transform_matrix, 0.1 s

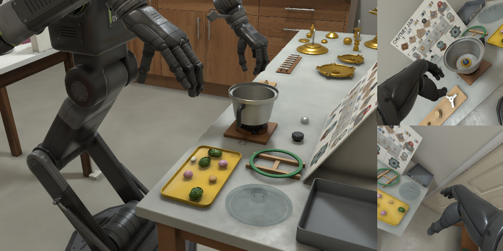R 424 -378 320, 0 0 -100, 100 0 0, 96, tips 15 -12 123, 21 106 124, 4 106 125, -13 107 122, -28 104 102. L 402 184 160, 1 0 -100, -97 25 -1, 28, tips 15 -25 124, 24 -68 126, 6 -68 125, -10 -41 66, -21 -39 59. Base. Camera 766 -984 584, -40 80 -46, 90 44 -3
right matrix: -0.002 1.000 -0.002 0.424 1.000 0.002 0.000 -0.378 0.000 -0.002 -1.000 0.320; gripper: 0.096; thumb: 0.015 -0.012 0.123; index: 0.021 0.106 0.124; middle: 0.004 0.106 0.125; ring: -0.013 0.107 0.122; little: -0.028 0.104 0.102
left matrix: -0.254 -0.967 0.006 0.402 -0.967 0.254 -0.002 0.184 0.001 -0.006 -1.000 0.160; gripper: 0.028; thumb: 0.015 -0.025 0.124; index: 0.024 -0.068 0.126; middle: 0.006 -0.068 0.125; ring: -0.010 -0.041 0.066; little: -0.021 -0.039 0.059
base: 0.000 0.000 0.000

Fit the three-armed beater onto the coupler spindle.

right matrix: -0.002 1.000 -0.003 0.424 1.000 0.002 0.001 -0.379 0.001 -0.003 -1.000 0.320
left matrix: -0.362 -0.932 0.006 0.388 -0.932 0.362 -0.002 0.221 0.000 -0.006 -1.000 0.124; middle: 0.006 -0.068 0.126
